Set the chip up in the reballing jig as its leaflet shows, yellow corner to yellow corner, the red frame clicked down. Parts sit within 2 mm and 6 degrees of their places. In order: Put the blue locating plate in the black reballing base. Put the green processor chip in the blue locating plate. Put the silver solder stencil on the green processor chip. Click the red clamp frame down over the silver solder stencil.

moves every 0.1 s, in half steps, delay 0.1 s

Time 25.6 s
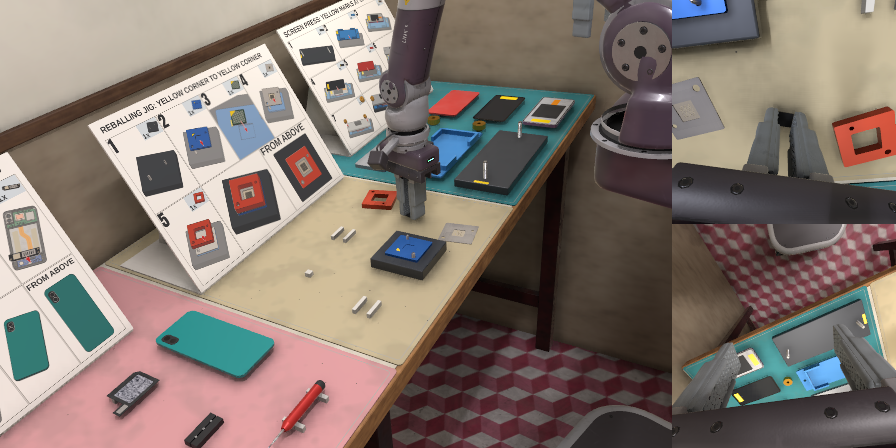C530 R604576524501600499426500433094e644475488 L518638493500600500435500576014e538518469

L429464438500490500500
L410484421500486500500
L403498415498484500500
L402504413498482501500
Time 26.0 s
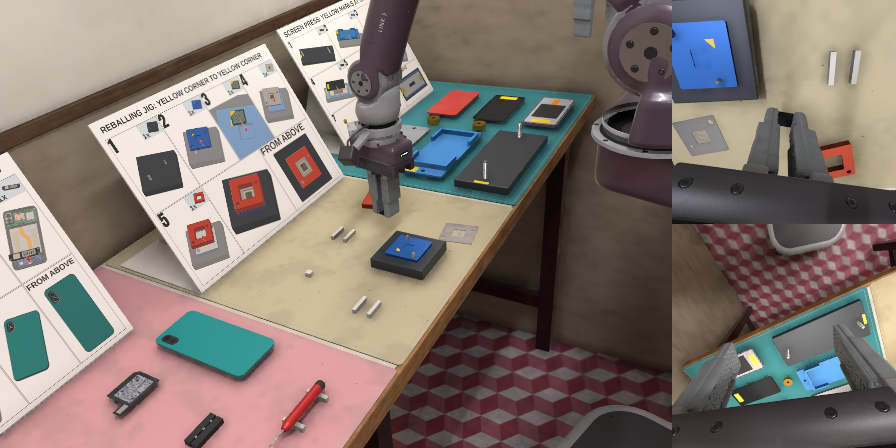C530 R604576524501600499426500433094e644475488 L504631480500600501430500571014e530513458

L402504413500482502500
L404506413500482502500
L412510421498484501500
L428516433498486501500
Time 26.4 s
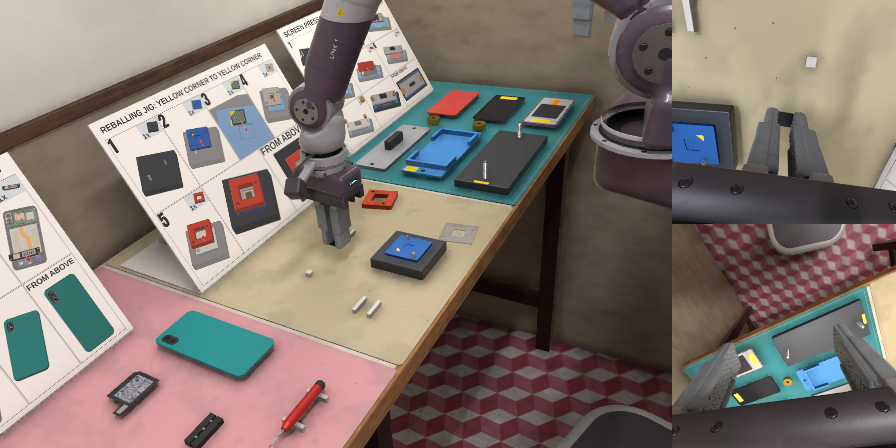C530 R604576524501600499426500433094e644475488 L483632462501600501421500561014e519518445

L451518455499488504500
L473516475499492504500
L488508489500496502500
hold
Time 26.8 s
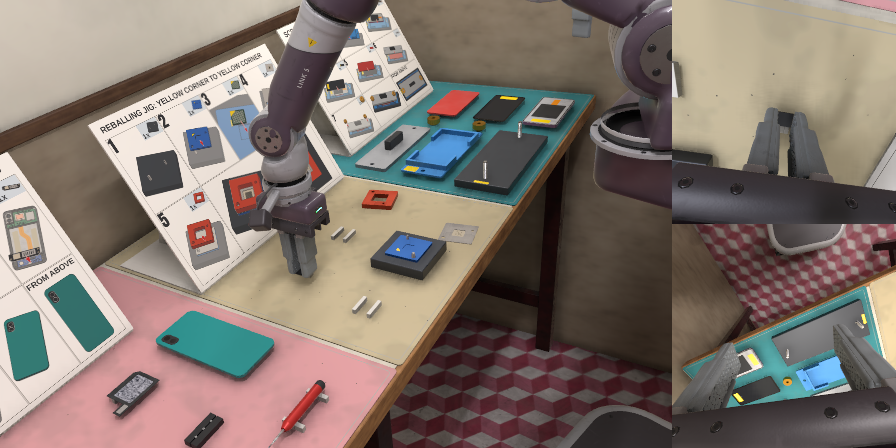C530 R604576523501600499426500433094e644475488 L471636452500600500416500554014e513524439

hold
hold
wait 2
L504498501
hold
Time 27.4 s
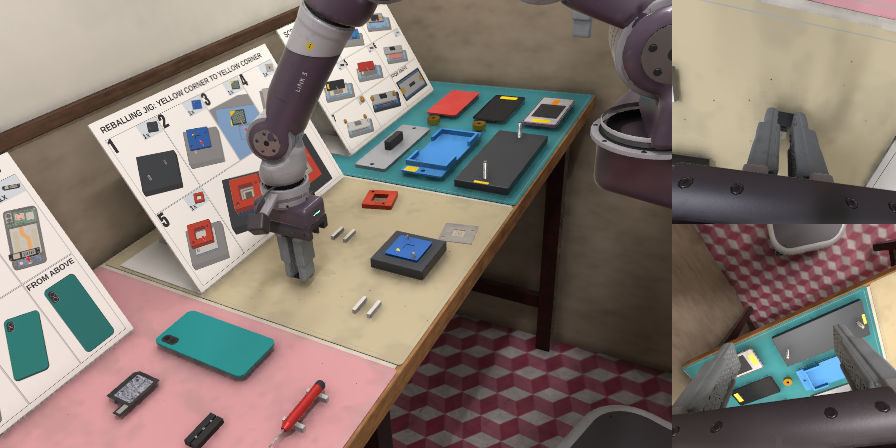C530 R604576524501600499426500433094e644475488 L471636451500600500416500554014e512525438

hold
hold
L504498507
L509500514
L510504517
